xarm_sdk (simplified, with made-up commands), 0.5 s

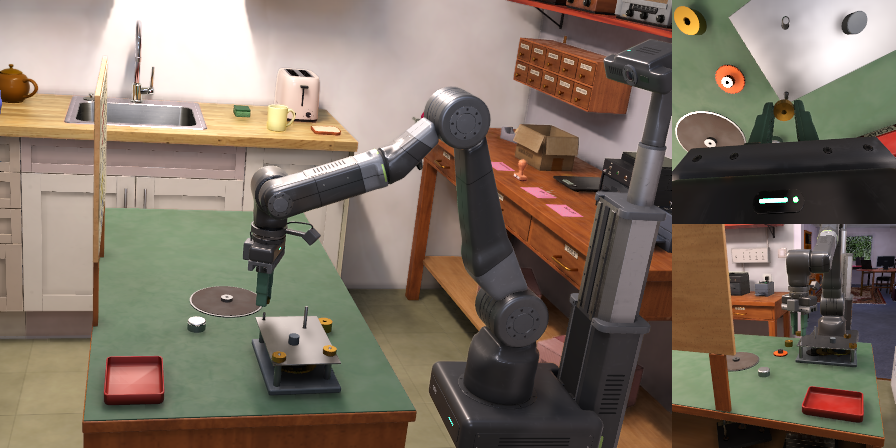R 566 -31 112, 0 0 -100, 32 95 0, 24. Base. Camera 733 1509 798, -18 -93 -32, -98 15 10
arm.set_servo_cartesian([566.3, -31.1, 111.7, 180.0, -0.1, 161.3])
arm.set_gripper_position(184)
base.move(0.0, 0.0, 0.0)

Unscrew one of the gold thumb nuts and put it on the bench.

arm.set_servo_cartesian([585.1, -56.8, 100.9, 180.1, 0.3, 111.5])
arm.set_gripper_position(75)
base.move(-0.2, 0.0, 0.0)
